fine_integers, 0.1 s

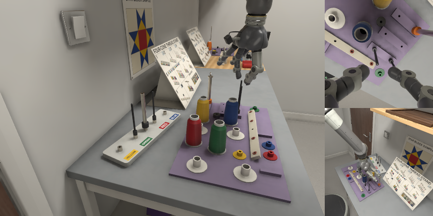R 488 -257 179, 6 -8 -99, 58 -81 10, 31, tips 0 -28 176, 30 124 157, 0 26 178, -30 122 159. Base. Camera 511 503 404, 33 -83 -44, -94 -35 -4
48770,-25688,17876,29006,9261,514,3077,0,-2811,17563,3034,12444,15696,0,2596,17802,-3034,12206,15939,0,0,0

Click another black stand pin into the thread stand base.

48775,-25691,16766,29006,9256,503,2242,0,-2411,17563,3034,12496,15643,0,2096,17802,-3034,12537,15614,-1,-1,-1
